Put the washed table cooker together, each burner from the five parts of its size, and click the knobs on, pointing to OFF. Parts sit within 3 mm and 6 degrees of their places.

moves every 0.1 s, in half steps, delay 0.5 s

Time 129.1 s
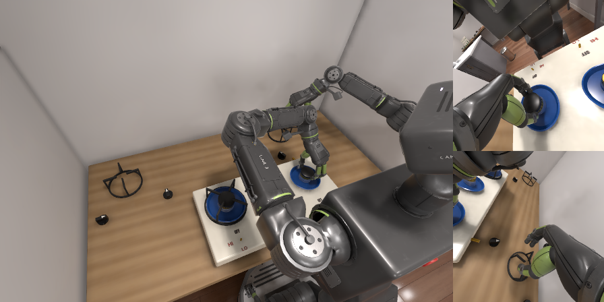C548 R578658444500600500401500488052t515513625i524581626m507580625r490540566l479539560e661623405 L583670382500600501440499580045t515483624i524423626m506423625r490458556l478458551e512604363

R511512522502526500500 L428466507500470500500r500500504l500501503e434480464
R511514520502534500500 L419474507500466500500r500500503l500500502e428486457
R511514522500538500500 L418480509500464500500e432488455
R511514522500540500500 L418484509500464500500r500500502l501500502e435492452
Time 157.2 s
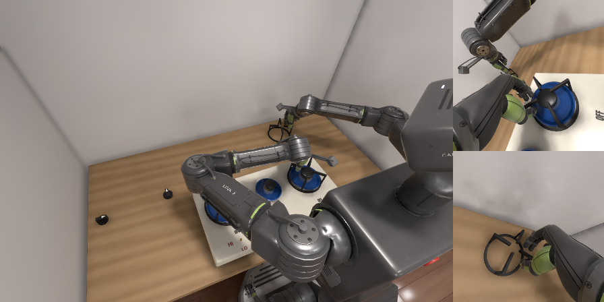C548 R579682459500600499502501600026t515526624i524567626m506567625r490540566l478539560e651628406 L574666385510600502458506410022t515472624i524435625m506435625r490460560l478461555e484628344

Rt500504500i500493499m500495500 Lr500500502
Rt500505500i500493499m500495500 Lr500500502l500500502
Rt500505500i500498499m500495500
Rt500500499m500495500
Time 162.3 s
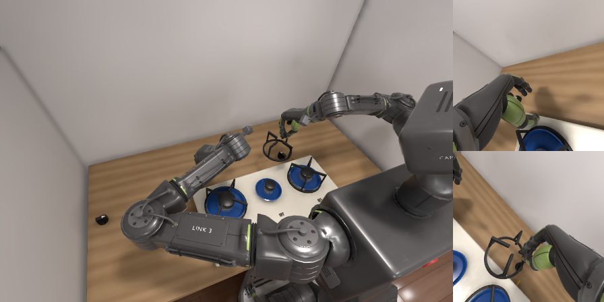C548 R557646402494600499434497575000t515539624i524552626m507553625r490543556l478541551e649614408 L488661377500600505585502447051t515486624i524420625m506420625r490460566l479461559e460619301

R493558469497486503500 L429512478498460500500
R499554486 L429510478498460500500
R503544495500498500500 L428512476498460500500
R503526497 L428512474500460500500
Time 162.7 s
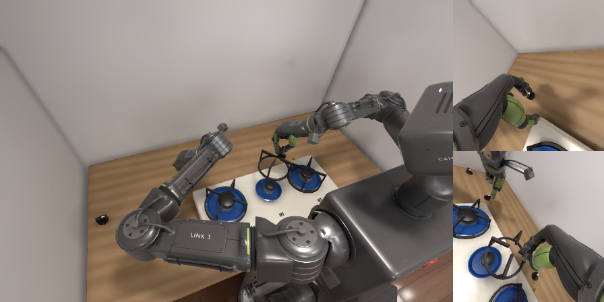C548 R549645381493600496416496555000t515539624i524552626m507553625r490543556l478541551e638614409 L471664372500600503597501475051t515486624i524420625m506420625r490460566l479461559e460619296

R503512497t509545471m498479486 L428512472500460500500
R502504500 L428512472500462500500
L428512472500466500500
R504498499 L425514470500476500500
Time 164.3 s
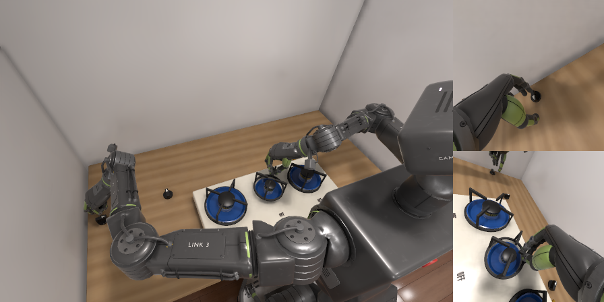C548 R546661373493600494410496544000t515539624i524552626m506553625r490543556l478541551e636625408 L400681346501600502589498546051t515486624i524420625m506420625r490460566l479461560e460621289

hold
hold
hold
hold
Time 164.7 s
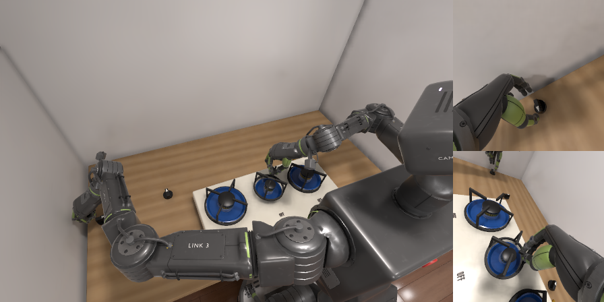C548 R546661373493600494410496544000t515539624i524552626m506553625r490543556l478541551e637625408 L393683341501600502589499546051t515486624i524420625m506420625r490460566l479461560e460622289

R504498499 L504496501
L505496503
hold
R504496499 L504496499
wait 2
R504500501499498502500
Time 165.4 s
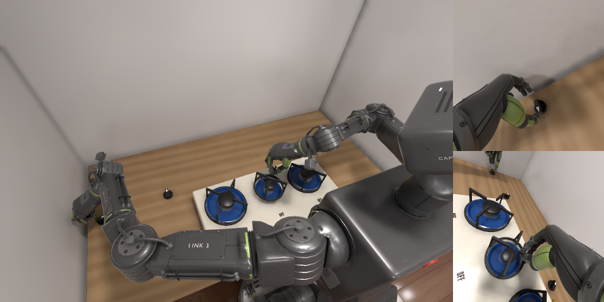C548 R547661373493600494410496544000t515539624i524552626m505553625r490543556l478541551e637625408 L393683341500600502589499546051t515486624i524420625m506420625r490460566l479461560e460622288

R504506501497496503500
R504518501
R504528499
R502524500
R502514500
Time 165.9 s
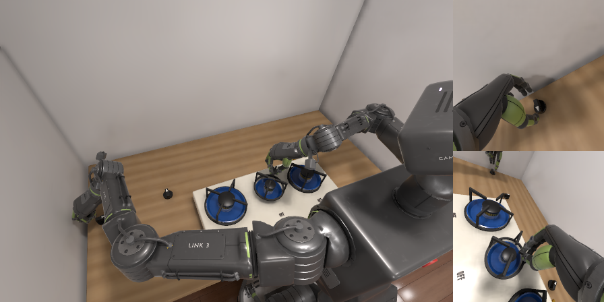C548 R547661373493600494410496544000t515539624i524552626m505553625r490543556l478541551e637625408 L393683341500600502589499546051t515486624i524420625m506420625r490460566l479461560e460622289

hold
hold
R504500499t506537480i494478489m499484491 L504510499500502500500
Rt502516494i498491496m500494497 L504524499500506502500
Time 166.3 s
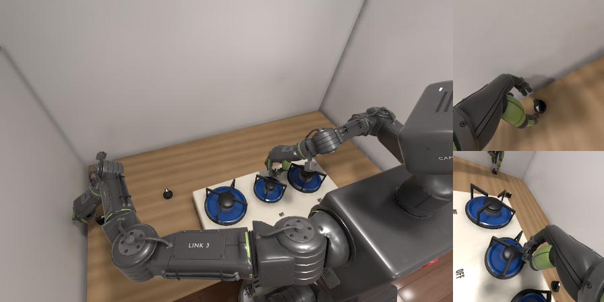C548 R547666373492599493410496543000t515539624i524552626m505553625r490543556l478541551e639628407 L393683341500600502589499546051t515486624i524420625m506420625r490460566l479461560e460622289

R504500499500498500500t500499500i500501500m499501500 L503536497
Rt500497500i500503500m499503500 L503538497t500494500i500506500m500506500
Rt500495500i500504500m499504500 L502528500t500487500i500512500m500512500
Rt500491500i500514500m500511500r500499502l501498502 L502514500i500512500m500512500
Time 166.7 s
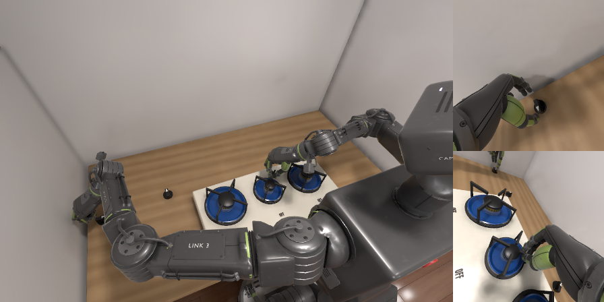C548 R547667373492599493410495543000t515539624i524552626m505553625r490543556l478541551e639630407 L393683341500600502589499546051t515486624i524420625m506420625r490460566l479461560e460622289

Rt500492500i499511499m500508500r500498506l500498505 Lt500499500i500501500m500501500
R501498498t500496500i499506499m501505500r500499504l500499504 L504500499t501496499i500501500m500502499r500500499l500500499
Rr500499506l500501504 Lt501490497i499503499m500504498r500500497l500500497
Rt500501500r500499505l501500504 Lt501485497i499507499m500508498l501500497
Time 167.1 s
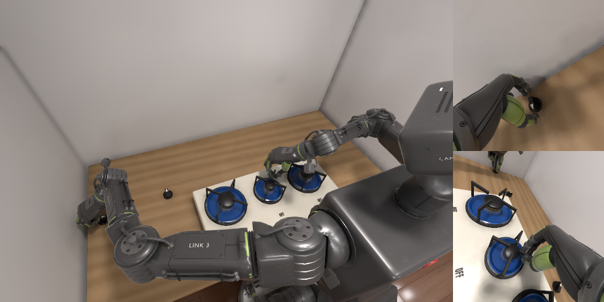C548 R547667373492599493409496542005t515536624i524555626m506556625r490543556l478541551e640630407 L393692341500600502590499544046t515484625i524423625m506423625r490460566l479461560e460624289

Rr500499505l501499504 Lr500500497
Rr500500502 Li499507498r500500497l501499498
Rr500500501 Lm500507498l501499498
Lr500500497l500500498
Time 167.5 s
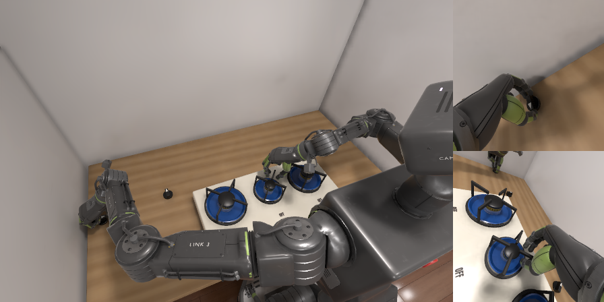C548 R547668373492599493409496542022t515528624i524565625m506564625r490541560l478539555e640630407 L393693341500600502590499544035t515478625i524428625m506429625r490460566l479461559e460625290

R504494499 L504494499i499507499r500500497l500500498
R504478499 L509478502
R504462501 L518460506r500499498l500499498
R509460510500494500500 L541442515e495476489
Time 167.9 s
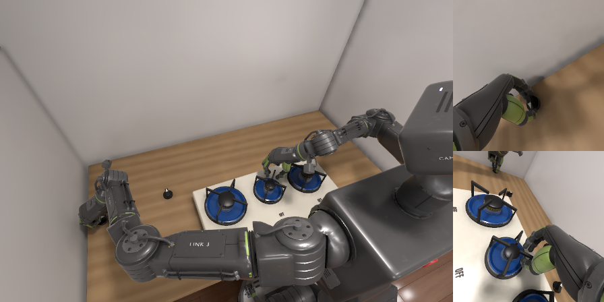C548 R547668373492599493409496542020t515529624i523565625m506564625r490540565l479539559e640630407 L393693341500600502590499544031t515476624i524430625m506431625r490460562l479460556e460625290

R514466523502488500500t500497500i500503500m500504500 L561430523e496472484
R522480542502478500500 L580428524r499499499l500499499
R527496553501468498500 L589432522
R527506555501464498500 L595438521
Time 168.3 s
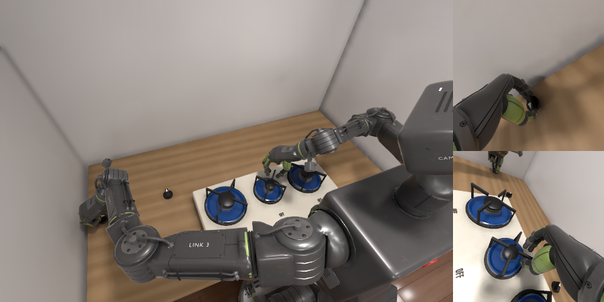C548 R547666373492599493409496542020t515529624i523565625m506564625r490540566l479539559e640629407 L394692341500600502590499544031t515476624i524430625m506431625r491460559l479460553e460625289

R525512554502462500500 L596446516r500499499
R525516554504462499500 L587458512498500499500
R525518552504462499500 L572468508498504499500
R525522552504460499500 L555478505500514498500
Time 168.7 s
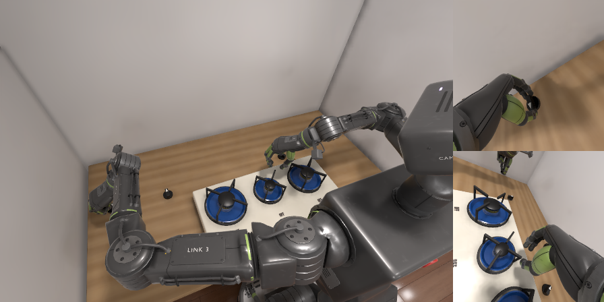C548 R550659380493600493405496530025t515527624i523567625m506567625r490540566l479539559e645624408 L408677346499600502590500544031t515476624i524430625m506431625r490459557l478459552e459619285

R527522551504460499500 L542484502500524498500
R526524549504462499500 L537488501500534498500
R526524549504462499500 L535488502500538500500
R526528549504462499500 L535486502500538500500
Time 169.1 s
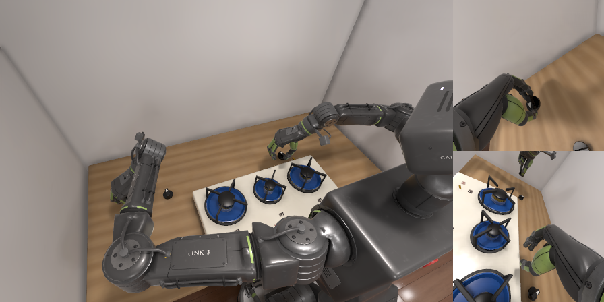C548 R555662392497600493400497503027t515526624i523568625m506568625r490540566l479539559e656623406 L426667349499600501590500543031t515476624i524430625m506431625r490458556l478458551e459617283

R524530548504462501500 L535486502500538500500
R524530548506462501500 L537488501500538500500
R523532546506462501500 L537490501500538500500
R523536544504466501500 L535490500500538500500
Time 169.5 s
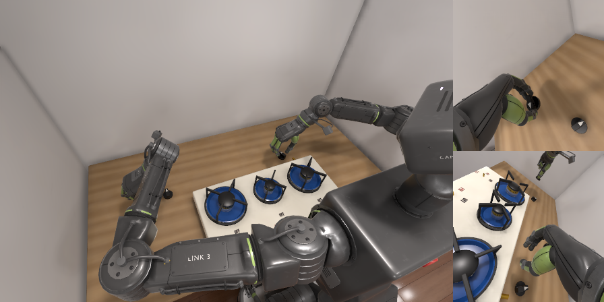C548 R560668403499600494403498475027t515526624i523568625m506568625r490540566l479539559e659625405 L435664350500600501597500524031t515476624i524430625m506431625r490458556l478458551e460616279

R519538539502470501500 L535488500500538500500
R515536527502480500500e478508501 L537488501500538500500
R510528514e488504501 L537490501500536500500
R506516507502498500500 L537490499500538500500
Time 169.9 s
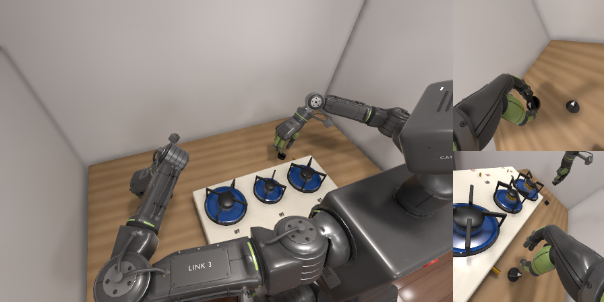C548 R565675414500600497414499449027t515526624i523568625m506568625r490540566l479539559e656629405 L442662350499600501600501496031t515476624i524430625m506431625r490458556l478458551e461614272

R504506501 L537490499500538500500
L537490499500538500500
L535490500500538500500
L537492499500538500500
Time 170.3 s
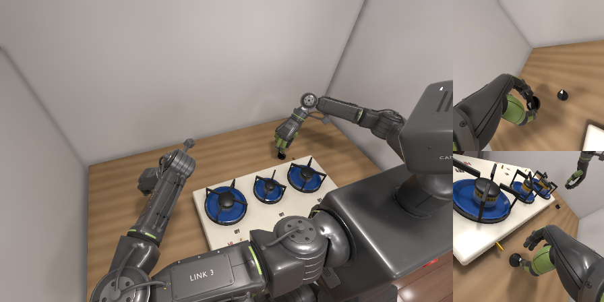C548 R569683421500600498425499434027t515526624i523568625m506568625r490540566l479539559e651632405 L450660351499600501595501468031t515476624i524430625m506431625r490458556l478458551e462612266

L536492498500536500500
L537492499500538500500
L537492499500538500500e508498482
L537494499500538500500e506502480
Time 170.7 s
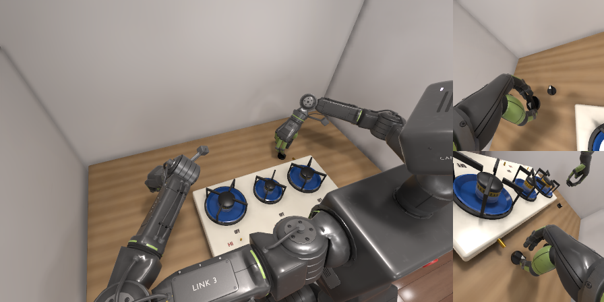C548 R569685422500600499425499434027t515526624i523568625m506568625r490540566l479539559e650632405 L456659351499600501584501446031t515476624i524430625m506431625r490458556l478458551e464610260

L536494498500538500500
L537492499502538500500
L536494498500538498500
L536494498500538500500
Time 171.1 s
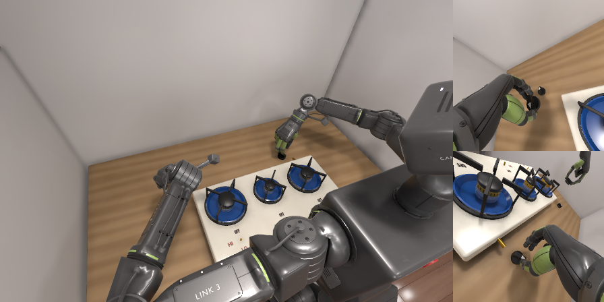C548 R569685422500600499425499434027t515526624i523568625m506568625r490540566l479539559e650632405 L465657351499600501562502422031t515476624i524430625m506431625r490458556l478458551e466608255

L537494499500538500500
L537494499500538500500
L536494498500538500500
L536494498500538500500t500487497r500499499l500500499
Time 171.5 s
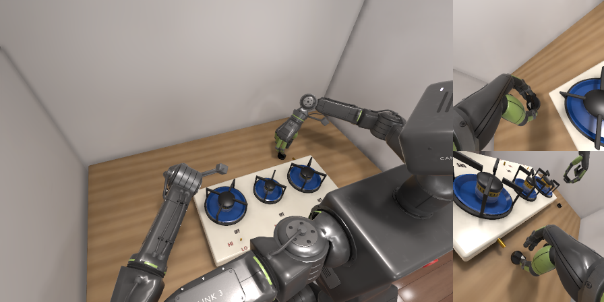C548 R569685422500600499425499434027t515526624i523568625m506568625r490540566l479539559e650632405 L472656351499600502538502407031t515476624i524430625m506431625r490458556l478458551e468608252

L536494498500538500500
L536496498500538500500
L536496498500534500500
L524496498500522500500
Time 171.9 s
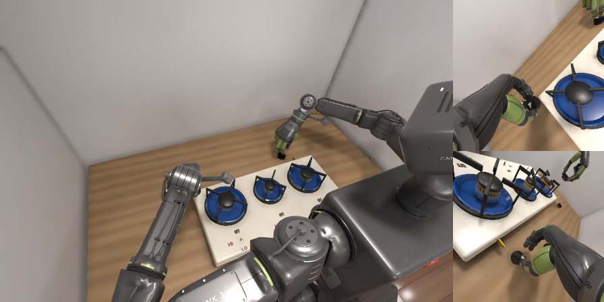C548 R569685422500600499425499434027t515526624i523568625m506568625r490540566l479539559e650632405 L480656351499600501510501400031t515476624i524430625m506431625r490458556l478458551e468607251

hold
hold
L501498498
hold
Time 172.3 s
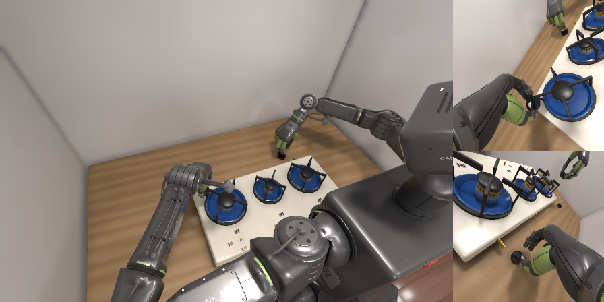C548 R569685422500600499425499434027t515526624i523568625m506568625r490540566l479539559e650632405 L486655350499600501485501401030t514476624i524430625m506431625r490457556l478458551e468607251

L510498498500508500500
L524498498500524500500
L534496498500534500500
L538496497500538500500
L538496497500538500500
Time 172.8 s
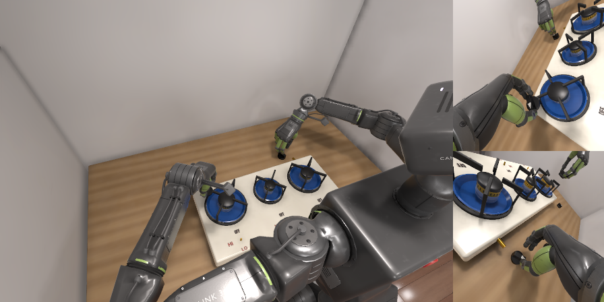C548 R569685422500600499425499434027t515526624i523568625m506568625r490540566l479539559e650632405 L489655350499600502475501403030t514476624i524430625m506431625r490457556l478458551e468608252

L536496496500538500500
L536498496500538500500
L538498495500538500500
L538498497500538500500
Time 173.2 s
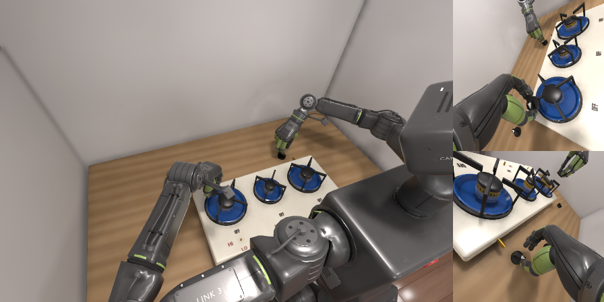C548 R569685422500600499425499434027t515526624i523568625m506568625r490540566l479539559e650632405 L494655350500600501458501409030t514476624i524430625m506431625r490457556l478458551e467608254

L538498495500538500500
L538498495500538500500
L538498495500538500500
L536500496498536500500
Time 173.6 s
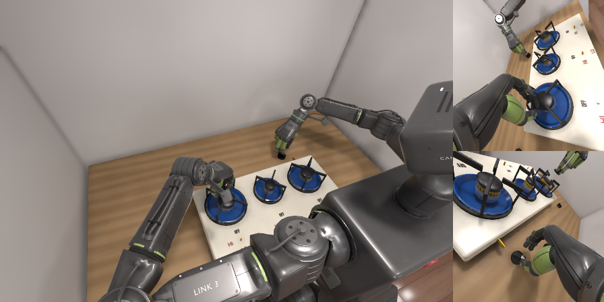C548 R569685422500600499425499434027t515526624i523568625m506568625r490540566l479539559e650632405 L501655349500600502434501425030t514476624i524430625m506431625r490457556l478458551e465609259

L536500496498536500500
L536498496500538500500t502487497e488504544
L537498493500538500500
L537500493500538500500
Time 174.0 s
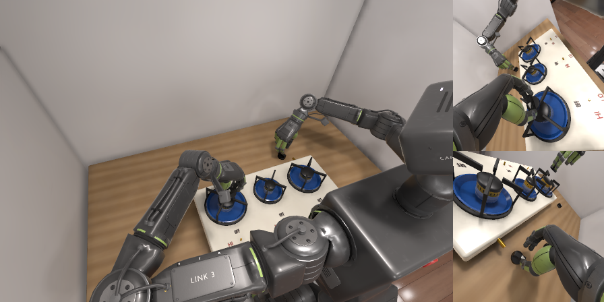C548 R569685422500600499425499434027t515526624i523568625m506568625r490540566l479539559e650632405 L508655348500600502417501444030t514476624i524430625m506431625r490457556l478458551e462611266

L537502493500538500500
L535500494500538500500
L537500493500538500500
L537500493500538500500
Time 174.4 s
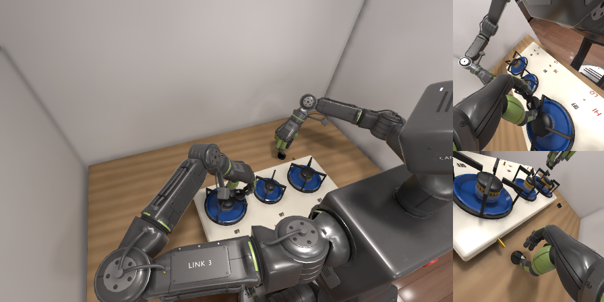C548 R569685422500600499425499434027t515526624i523568625m506568625r490540566l479539559e650632405 L516655347500600501404501473030t514476624i524430625m506431625r490457556l478458551e460613275

L537502493500538500500
L535502492500536500500
L537502491498536500500
L537502491500538500500
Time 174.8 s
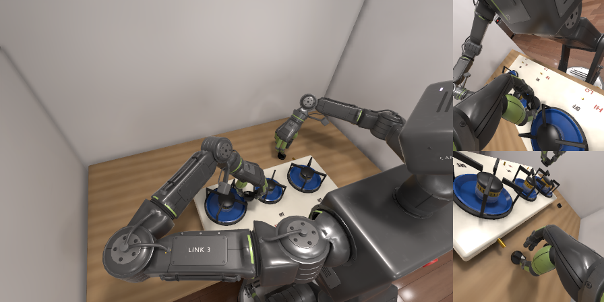C548 R569685422500600499425499434027t515526624i523568625m506568625r490540566l479539559e650632405 L524656346500600501400500501030t515476624i524430625m506431625r490457556l478458551e459615286

L535502492500538500500e515506562
L535504490500538500500e519502563
L537504489500538500500
L537504489500538500500
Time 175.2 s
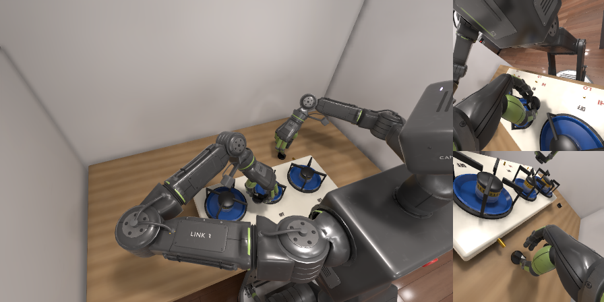C548 R569685422500600499425499434027t515526624i523568625m506568625r490540566l479539559e650632405 L530656345501600501403500526030t515476624i524430625m506431625r490457556l478458551e460618298

L535504490500538500500
L532504488500536500500
L534504488500536500500
L534506488500538500500
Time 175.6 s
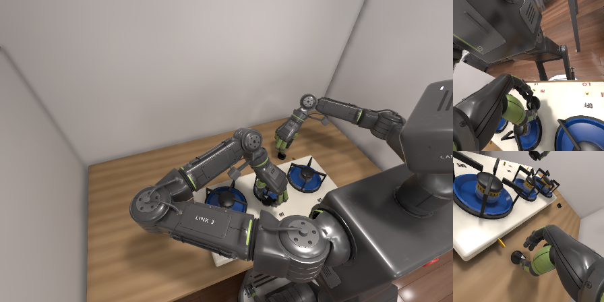C548 R569685422500600499425499434027t515526624i523568625m506568625r490540566l479539559e650632405 L538657343500600501417500555030t515476624i524430625m506431625r490457556l478458551e463619311

L534506486498538500500
L531508484500534500500
L531508484500526500500e531500542
L529508485500516500500e524504531
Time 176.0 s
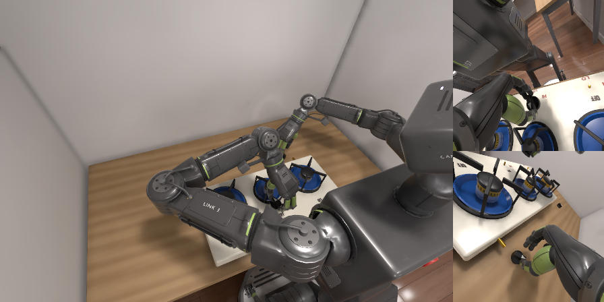C548 R569685422500600499425499434027t515526624i523568625m506568625r490540566l479539559e650632405 L545659341500600500433500574030t515476624i524430625m506431625r490457556l478458551e468621324

L523506486e519506520
L518504488
L508502492
L503500495
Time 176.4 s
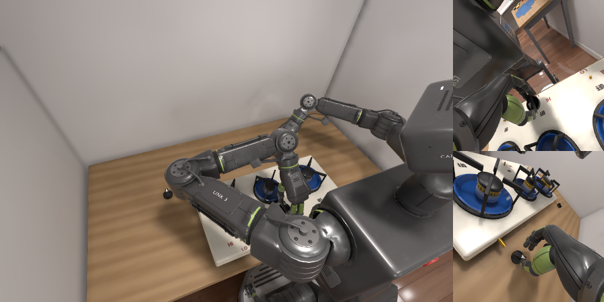C548 R569685422500600499425499434027t515526624i523568625m506568625r490540566l479539559e650632405 L552661338500600500458500591030t515476624i524430625m506431625r490457556l478458551e476624336

hold
hold
hold
hold
